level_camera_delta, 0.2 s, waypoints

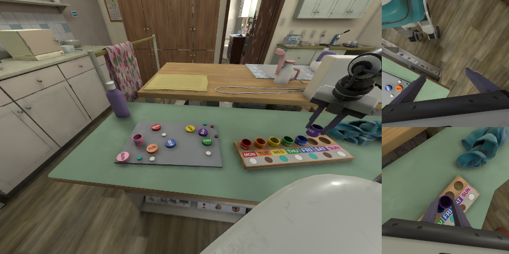R 499 328 384, 22 96 19, 63 1 -78, 39. L -392 180 39, 0 100 0, -85 0 -52, 128. Head -32 40. Camera 1364, 0 64 77, 100 0 0

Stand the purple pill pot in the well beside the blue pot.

R523512498500495498497 L500500500500500500500 E501501
